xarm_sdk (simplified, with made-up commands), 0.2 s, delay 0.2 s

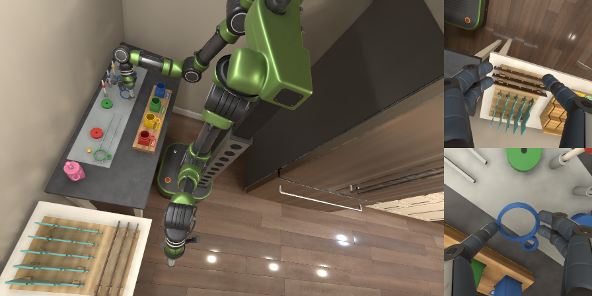R 522 -107 930, 13 2 -99, 71 -69 8, 55, tips 0 -37 145, 12 35 146, -12 35 146. L 117 632 1151, 0 0 -100, -22 97 0, 70, tips 0 44 146, 12 -43 147, -12 -43 147. Base. Camera 213 655 2012, -24 -46 -85, -94 -13 33
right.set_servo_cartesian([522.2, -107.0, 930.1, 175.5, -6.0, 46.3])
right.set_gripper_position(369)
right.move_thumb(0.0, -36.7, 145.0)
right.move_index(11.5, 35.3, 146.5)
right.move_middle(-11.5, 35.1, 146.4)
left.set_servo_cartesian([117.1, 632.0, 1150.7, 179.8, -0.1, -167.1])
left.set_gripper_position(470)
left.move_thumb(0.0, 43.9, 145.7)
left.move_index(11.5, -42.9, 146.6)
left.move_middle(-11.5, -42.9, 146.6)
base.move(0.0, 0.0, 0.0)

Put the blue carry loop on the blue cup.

right.set_servo_cartesian([449.2, -154.9, 985.7, 178.7, -5.8, 17.6])
right.set_gripper_position(270)
right.move_thumb(0.0, -28.6, 143.5)
right.move_index(11.5, 27.8, 145.4)
right.move_middle(-11.5, 27.7, 145.4)
left.set_servo_cartesian([116.8, 631.8, 1150.7, 179.8, 0.0, -167.1])
left.set_gripper_position(472)
left.move_thumb(0.0, 44.1, 145.9)
left.move_index(11.5, -43.3, 146.6)
left.move_middle(-11.5, -43.3, 146.6)
base.move(-0.1, 0.1, 0.0)
